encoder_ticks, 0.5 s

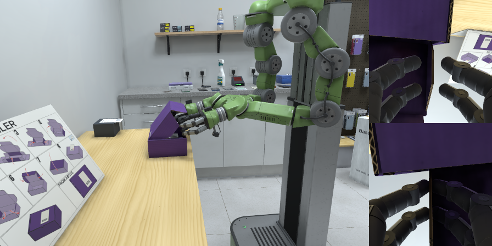R joints -24 -29 25 102 -39 -42 -23, 550 -111 114, 96 -6 -27, 8 99 7, 0, tips 18 -6 145, 18 7 146, -18 7 146, -18 -7 145. L joints -32 -41 29 107 -45 -48 -14, 492 105 120, 96 5 -27, -7 100 -6, 22, tips 18 19 146, 18 -19 147, -18 -19 146, -18 19 147. Torso joints 725. Base. Camera 552 1085 404, -6 -96 -26, -100 8 -4
1773,1719,2329,3213,1608,1568,1781,0,18,-6,145,18,7,146,-18,7,146,-18,-7,145,1685,1584,2382,3270,1534,1507,1893,22,18,19,146,18,-19,147,-18,-19,146,-18,19,147,725,0,0,2048

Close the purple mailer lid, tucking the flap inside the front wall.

1773,1718,2332,3215,1611,1566,1779,1,19,4,141,18,-11,136,-18,-12,135,-18,8,139,1775,1399,2449,3416,1760,1571,1547,45,18,33,147,18,-33,147,-18,-33,146,-18,32,147,722,0,0,2048
